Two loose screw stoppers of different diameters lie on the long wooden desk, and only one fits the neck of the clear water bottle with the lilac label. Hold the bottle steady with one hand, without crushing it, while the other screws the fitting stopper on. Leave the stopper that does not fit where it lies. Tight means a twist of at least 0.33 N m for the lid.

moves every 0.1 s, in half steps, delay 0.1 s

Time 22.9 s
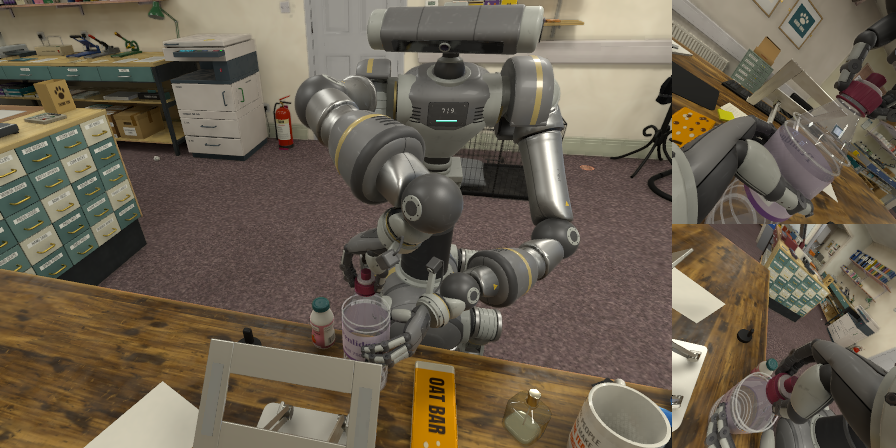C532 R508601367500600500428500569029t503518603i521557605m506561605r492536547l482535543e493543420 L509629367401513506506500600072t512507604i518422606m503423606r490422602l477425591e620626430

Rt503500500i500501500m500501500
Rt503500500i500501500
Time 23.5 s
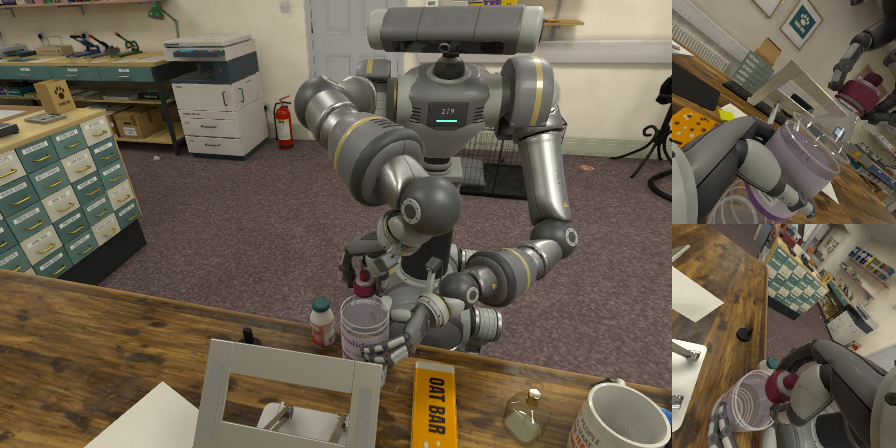C532 R508601367500600500429500571044t508511604i521566605m506569605r492535549l481534544e493543420 L509629367401513505505500600074t514508604i517420606m503422606r489422602l477425591e619627431

R500468500t504491501i499512500m499511500r500499503l500500503e512468504
R500458500t502493500m500507500r500500502l500500503e510468505 Lt499490502i500504500
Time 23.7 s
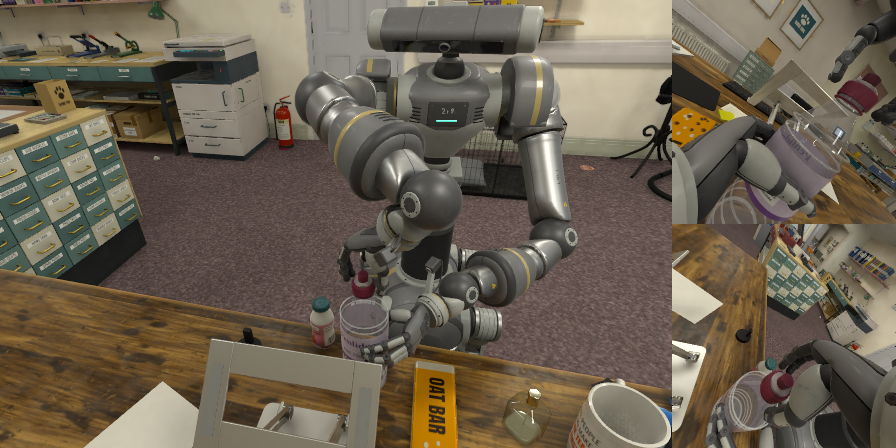C532 R508597367500600500429500571057t511506604i520575605m505576605r492534552l482533547e494539420 L509628367401513505505500600074t514508604i517420606m503422606r489423602l477425591e619627431

R500452500t501496500i500502500m500503500r500500502
R500448500m500499500
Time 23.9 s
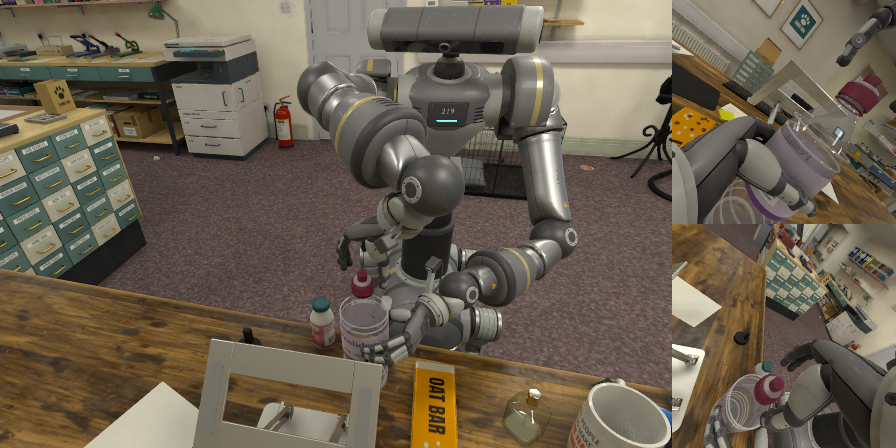C532 R508592367500600500429500571063t512502604i520577605m505579605r492534552l481534548e494536421 L509629367401513505505500600073t514508604i517421606m503422605r489423602l477425591e619627431

R500466500m500498500r500500502l500500501 Lt497490502r501503501
Rm500498500r500500502
